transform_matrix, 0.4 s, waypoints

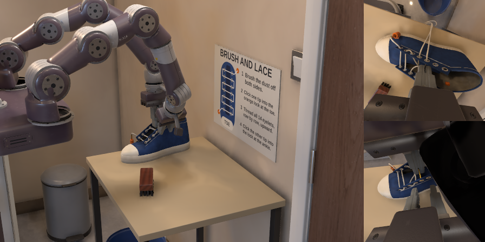R 503 -68 120, 13 64 -76, 99 -10 9, 26. L 505 -3 119, -1 -6 -100, 100 -3 -1, 2. Base. Camera -353 -1557 782, 50 80 -35, 85 -53 -1
right matrix: 0.020 0.991 0.133 0.503 0.765 -0.101 0.636 -0.068 0.644 0.089 -0.760 0.120; gripper: 0.026
left matrix: 0.025 1.000 -0.008 0.505 0.998 -0.025 -0.064 -0.003 -0.064 -0.006 -0.998 0.119; gripper: 0.002
base: 0.000 0.000 0.000

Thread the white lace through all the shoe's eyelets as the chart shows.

right matrix: 0.020 0.991 0.133 0.503 0.765 -0.101 0.637 -0.068 0.644 0.089 -0.760 0.120
left matrix: 0.024 1.000 -0.006 0.505 0.991 -0.025 -0.133 -0.013 -0.133 -0.003 -0.991 0.116; gripper: 0.000
